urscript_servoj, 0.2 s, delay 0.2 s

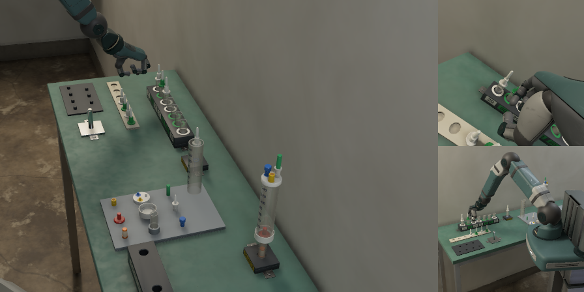R joints 55 49 98 -7 15, 437 -503 109, 16 4 -99, 39 -92 2, 7, tips 18 32 106, 18 62 108, 6 44 73. Torso joints 771. Base. Camera -1209 -820 980, 83 2 -56, 6 -100 6
servoj([0.9641, 0.8626, 1.7124, -0.1156, 0.2608])
rq_move(237)
set_thumb([0.018, 0.032, 0.106])
set_index([0.018, 0.062, 0.108])
set_middle([0.006, 0.044, 0.073])
set_torso([0.771])
set_base([0.000, 0.000, 0.0000])

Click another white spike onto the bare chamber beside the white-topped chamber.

servoj([0.9217, 0.9270, 1.7604, -0.2051, 0.2857])
set_middle([0.006, 0.044, 0.074])
